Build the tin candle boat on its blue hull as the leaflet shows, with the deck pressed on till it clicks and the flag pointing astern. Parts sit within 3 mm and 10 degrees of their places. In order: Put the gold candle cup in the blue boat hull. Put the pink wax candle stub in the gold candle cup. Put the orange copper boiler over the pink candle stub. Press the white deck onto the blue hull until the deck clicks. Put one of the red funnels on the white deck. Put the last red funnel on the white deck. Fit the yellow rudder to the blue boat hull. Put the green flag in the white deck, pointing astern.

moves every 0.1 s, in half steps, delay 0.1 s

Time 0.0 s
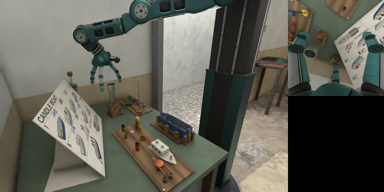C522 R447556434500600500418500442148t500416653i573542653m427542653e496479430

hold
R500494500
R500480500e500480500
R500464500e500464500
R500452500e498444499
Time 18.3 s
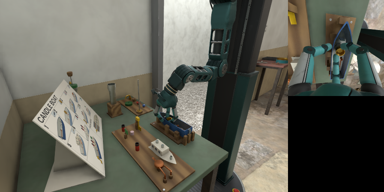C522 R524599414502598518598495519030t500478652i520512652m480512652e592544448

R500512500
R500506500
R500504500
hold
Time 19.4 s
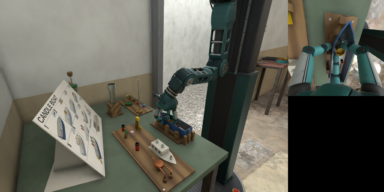C522 R524602414501598518598495519033t500475652i521512653m478512653e593544448

Rt500498500i502501500m498501500
R498500499
R496500499
R496494499
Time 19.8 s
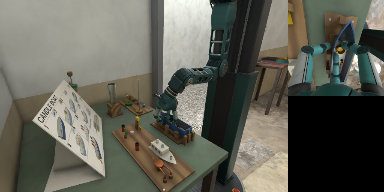C522 R524602414501598518598495519037t500473652i523513653m477513653e592544448

R498486499
R498476499
R498470499
R498470499
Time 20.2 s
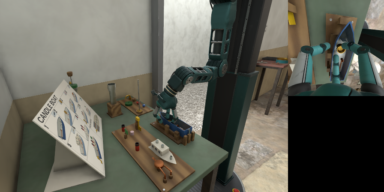C522 R524598414501598517598495519037t500473652i523513653m476514653e592544448

R500472500
R500480500
R500488500
hold
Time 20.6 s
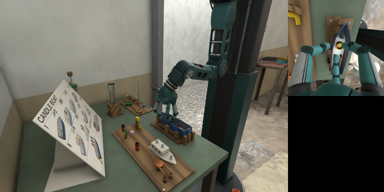C522 R523593414501598517598495519037t500473652i523513653m476514653e591544448

hold
hold
hold
hold
R497490500500502500500
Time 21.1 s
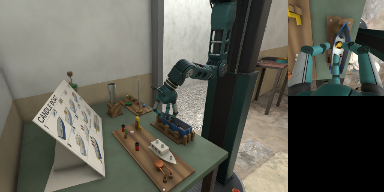C522 R523593414501598517598495519037t500473652i523513653m476514653e591544448

R491480498500506500500
R475466493497514500500
R459460491494520501500t500503500i497498500m503498500
R443468488494528501500t500505500i495497500m505497500
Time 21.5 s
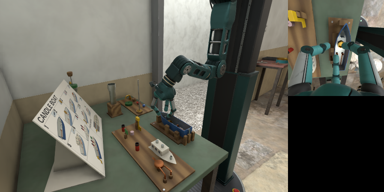C522 R519586413503599515599496510036t500474652i523513653m477513653e586544444

R434482486494534501500
R433492485493536502500i498499500m502499500
R431496484492536504500t500502500i498499499m503498499
R431498484493536505500t500502500i498499500m502499500
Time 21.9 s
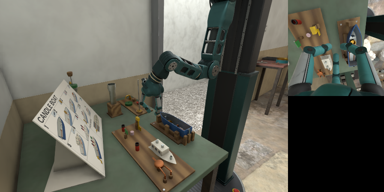C522 R504584409505600509599497485027t500478652i519511652m481511653e573542436

R431500484493534505500i498499499m503498499
R433506485493534505500i498499499
R433512485494536508500i499500500m500500501
R440528486495532506500i500500501m499500501
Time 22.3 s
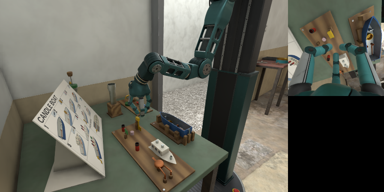C522 R490585406503600503591499459022t500480652i517510652m484509652e561538429

R450546489496526505500
R466558491496518505500
R481558495498510503500
R494544501
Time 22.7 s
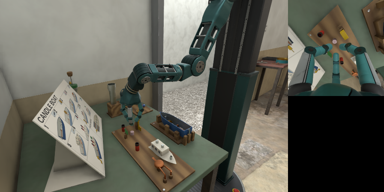C522 R482597404501600500585499447023t500480652i517510653m483510653e554535426

R499528502
R500514500
R501504498
hold
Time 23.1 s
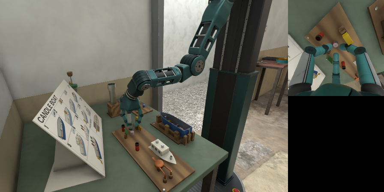C522 R481600404500600500584500446023t500480652i517510653m483510653e553534426

hold
hold
R500508500
R500516500
R497520500
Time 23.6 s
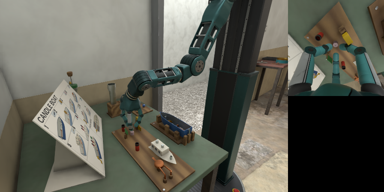C522 R482602404500600500584500447023t500480652i517510653m483510653e553534426

R497522500
R500518500
R500514500
R500510500
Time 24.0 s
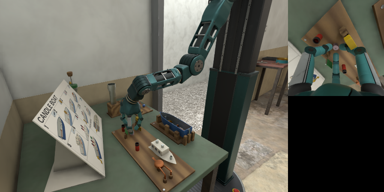C522 R481606404500600500585500447023t500480652i517510653m483510653e552534425

hold
hold
Rt500503500i497498500m503498500
Rt500505500i495497500m505497500
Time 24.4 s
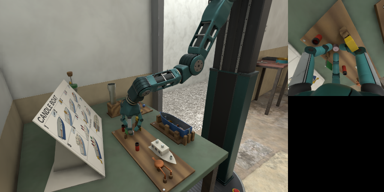C522 R481607404500600500585500447022t500480652i516509653m483510653e552534425

Rm505497500
Rt500505500i495497499m506497499
Rt500505500i495497499m506497499
Rt500505500i495497500m505497500
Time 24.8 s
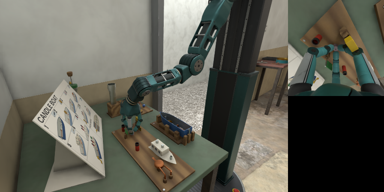C522 R481607404500600500585500447010t500486653i511506652m489506653e552534425

Rt500502499i497499499m503498498
Rt500504497i494496496m507496495
R500504500
Rt500506498i492495496m508495496
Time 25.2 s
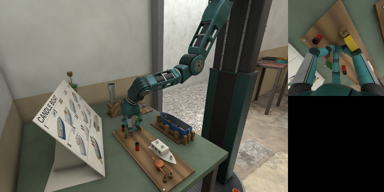C522 R481606404500600500585500447003t500490651i509505651m492505651e552534425

R500502500t500506498i491495496m509495496
R500492500t500507498i490494495m510494495
R500480500t500507497
R500456500
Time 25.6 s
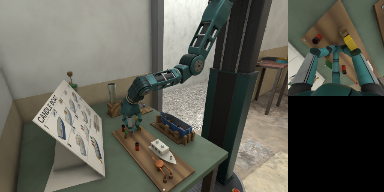C522 R481604404500600500585500447003t500490652i508505652m492505652e553534425

R506436502500498500500
R523428506500492500500
R545432510500484500500
R570452517500474500500
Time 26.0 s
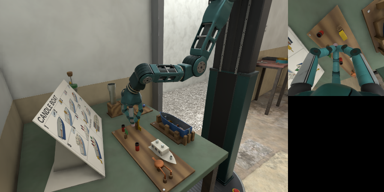C522 R486590405500600500587500452003t500490652i508505652m492505652e559537429

R589472522500466500500
R601488526501460498500
R606498527501460498500
R604502526501460498500
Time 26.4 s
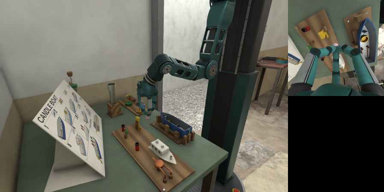C522 R506586410499600500597501477003t500490652i508505652m492505652e579543439

R601504526501460498500
R588516524498466499500
R570526517498474499500
R545530510498484499500
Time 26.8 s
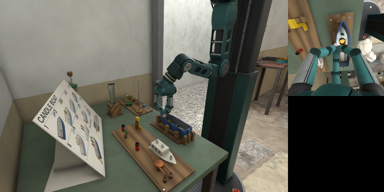C522 R525589415499600500600501502003t500490652i508505652m492505652e597543451

R522526505500490497500
R506516502
R500506500500500500500
hold
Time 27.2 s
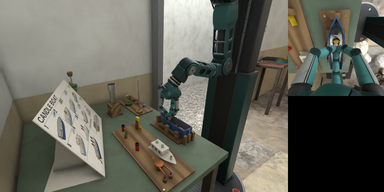C522 R528593416500600500600500506003t500490652i508505652m492505652e600542453

R502500501
hold
hold
hold
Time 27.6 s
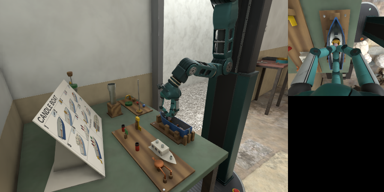C522 R528593416500600500600500506003t500490652i508505652m492505652e601542453

R500506500
R502512501
R503518502
R503520502
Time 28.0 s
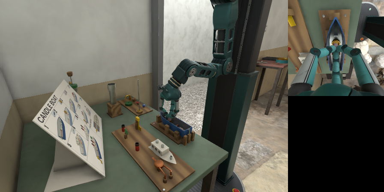C522 R529595416500600500600500506003t500490652i508505652m492505652e601542454

R502516501
R499510502
R497506500
R500504500
